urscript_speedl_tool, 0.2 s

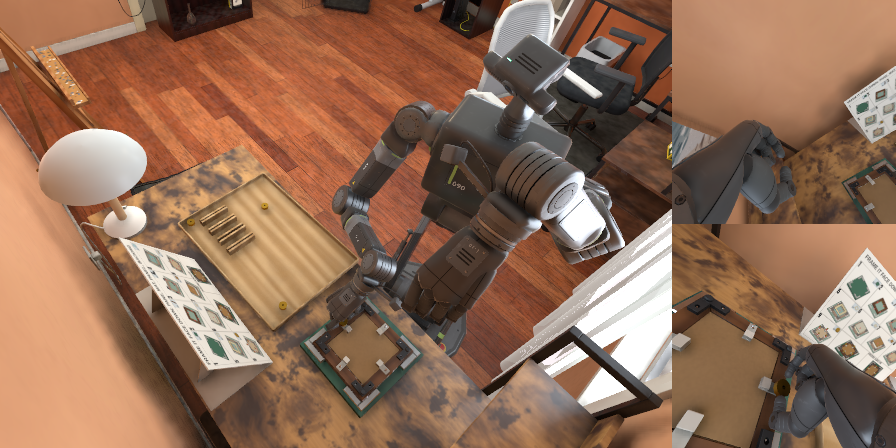R 110 1089 452, 0 100 -1, -82 0 -58, 17, tips 17 24 107, 17 69 108, 6 45 63, -10 43 56, -22 42 51. L 174 524 258, 0 100 0, 75 0 66, 6, tips 17 -32 106, 18 -62 108, 6 -43 74, -10 -41 66, -22 -39 59. Base. Camera 1145, 7 81 59, 100 -8 0

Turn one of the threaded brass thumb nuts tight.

speedl(in_tool([0.000, 0.003, 0.000, 0.00, 0.01, -0.69]), a=5) # right
rq_move(209) # right
set_thumb([0.000, 0.000, 0.000]) # right
set_index([0.000, 0.000, 0.000]) # right
set_middle([0.000, -0.005, 0.035]) # right
set_ring([0.001, -0.006, 0.021]) # right
set_little([-0.002, -0.005, 0.015]) # right
speedl(in_tool([-0.003, 0.001, 0.000, 0.00, 0.00, 0.00]), a=5) # left
rq_move(240) # left
set_thumb([0.000, 0.000, 0.000]) # left
set_index([0.000, 0.000, 0.000]) # left
set_middle([0.000, 0.000, 0.000]) # left
set_ring([0.000, 0.000, 0.000]) # left
set_little([0.000, 0.000, 0.000]) # left
set_base([0.000, 0.000, 0.00])
